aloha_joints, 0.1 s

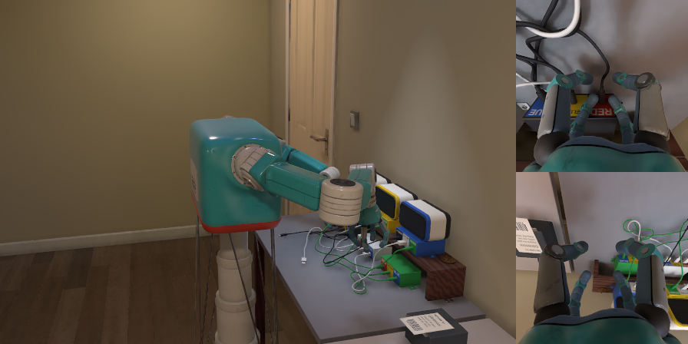R joints 43 84 -45 135 78 -81 11, 347 -331 216, 16 2 -99, 62 78 12, 55, tips 0 -34 123, 34 0 123, 0 34 123, -34 0 123. L joints 53 50 -72 90 64 -69 9, 477 274 31, 11 1 -99, -70 71 -7, 32, tips 0 28 123, 26 0 122, 0 -17 120, -23 0 122. Torso joints 508. Base. Camera -275 -1568 816, 22 94 -27, 97 -23 -1
[0.923, 0.869, -1.261, 1.567, 1.111, -1.198, 0.150, 0.26, 0.000, 0.028, 0.123, 0.026, 0.000, 0.122, 0.000, -0.017, 0.120, -0.023, 0.000, 0.122, 0.749, 1.458, -0.792, 2.356, 1.365, -1.416, 0.185, 0.44, 0.000, -0.034, 0.123, 0.034, 0.000, 0.123, 0.000, 0.034, 0.123, -0.034, 0.000, 0.123, 0.508, 0.000, 0.000, 0.000]

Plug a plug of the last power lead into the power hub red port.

[0.931, 0.857, -1.258, 1.544, 1.117, -1.198, 0.141, 0.45, 0.000, 0.031, 0.122, 0.031, 0.000, 0.123, 0.000, -0.041, 0.122, -0.040, 0.000, 0.122, 0.750, 1.455, -0.794, 2.349, 1.365, -1.417, 0.181, 0.44, 0.000, -0.035, 0.123, 0.034, 0.000, 0.123, 0.000, 0.035, 0.123, -0.034, 0.000, 0.123, 0.508, 0.000, 0.000, 0.000]
